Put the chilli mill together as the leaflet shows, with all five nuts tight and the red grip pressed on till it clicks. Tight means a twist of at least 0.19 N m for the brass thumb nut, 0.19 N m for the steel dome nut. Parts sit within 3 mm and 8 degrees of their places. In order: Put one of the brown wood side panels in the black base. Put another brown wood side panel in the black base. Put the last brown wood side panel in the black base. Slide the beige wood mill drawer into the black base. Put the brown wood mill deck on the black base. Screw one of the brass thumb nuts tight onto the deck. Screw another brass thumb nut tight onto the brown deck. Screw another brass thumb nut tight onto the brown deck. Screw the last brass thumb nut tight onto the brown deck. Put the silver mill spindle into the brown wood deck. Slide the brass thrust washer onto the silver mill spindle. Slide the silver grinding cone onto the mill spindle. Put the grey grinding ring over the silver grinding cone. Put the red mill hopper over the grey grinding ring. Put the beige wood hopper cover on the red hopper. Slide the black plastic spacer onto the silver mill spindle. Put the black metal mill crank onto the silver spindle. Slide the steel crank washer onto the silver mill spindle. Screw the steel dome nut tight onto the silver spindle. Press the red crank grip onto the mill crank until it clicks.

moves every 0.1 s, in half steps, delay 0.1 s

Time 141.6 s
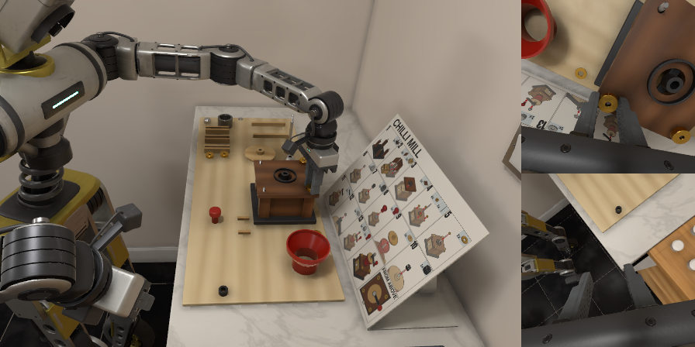C536 R462623342518587547594500465042e381583304 L540648443500600500477500597025e485591490

L500500500500562500500
hold
hold
hold
L500500500500516500500
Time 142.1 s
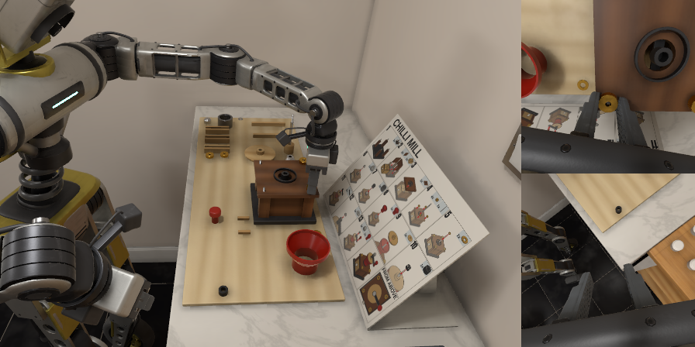C536 R461623342518587547594500465042e381583304 L540648443500600500513500599024e485591490

L500500500500528500500
L500500500500522500500
hold
hold
L500500500500500500510
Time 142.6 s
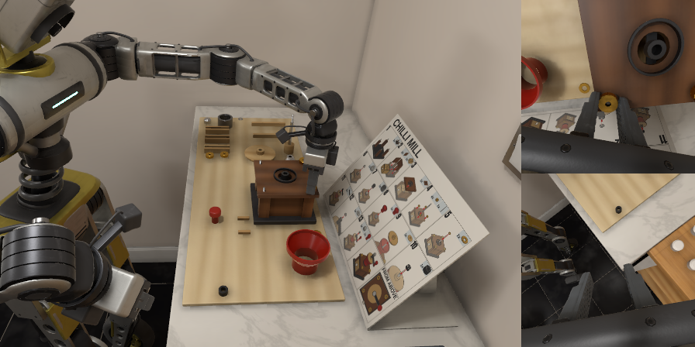C536 R461623342518587547594500465042e381583304 L540648443500600500527500596024e485591490

hold
hold
hold
L498490501500498500503
L496480502500494500500
L491474509499484498500
